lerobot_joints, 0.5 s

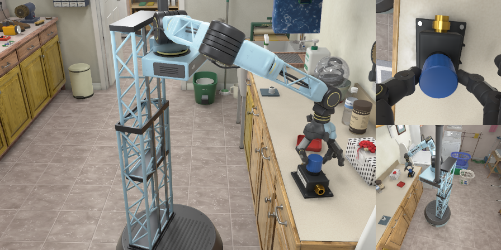R joints 54 80 61 100 96 -60 -164, 708 -143 122, 0 1 -100, 90 43 0, 50, tips 0 -37 176, 30 95 177, 0 36 178, -30 94 176. Torso joints 839. Base. Camera 677 -1508 962, -30 83 -47, 94 33 -2
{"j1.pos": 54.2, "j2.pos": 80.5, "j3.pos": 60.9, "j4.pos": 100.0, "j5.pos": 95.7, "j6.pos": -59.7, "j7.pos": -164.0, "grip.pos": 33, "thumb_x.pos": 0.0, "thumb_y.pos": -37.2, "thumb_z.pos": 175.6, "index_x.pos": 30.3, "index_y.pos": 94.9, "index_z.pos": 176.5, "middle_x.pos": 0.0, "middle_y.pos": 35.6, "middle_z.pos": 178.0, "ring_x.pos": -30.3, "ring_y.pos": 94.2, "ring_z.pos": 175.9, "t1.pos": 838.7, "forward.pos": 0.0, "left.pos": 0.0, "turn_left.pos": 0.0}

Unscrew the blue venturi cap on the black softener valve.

{"j1.pos": 54.2, "j2.pos": 80.5, "j3.pos": 60.8, "j4.pos": 100.0, "j5.pos": 95.7, "j6.pos": -59.5, "j7.pos": -163.8, "grip.pos": 22, "thumb_x.pos": 0.0, "thumb_y.pos": -24.7, "thumb_z.pos": 172.6, "index_x.pos": 30.3, "index_y.pos": 95.6, "index_z.pos": 176.1, "middle_x.pos": 0.0, "middle_y.pos": 15.1, "middle_z.pos": 172.4, "ring_x.pos": -30.3, "ring_y.pos": 94.3, "ring_z.pos": 175.8, "t1.pos": 838.9, "forward.pos": 0.0, "left.pos": 0.0, "turn_left.pos": 0.0}
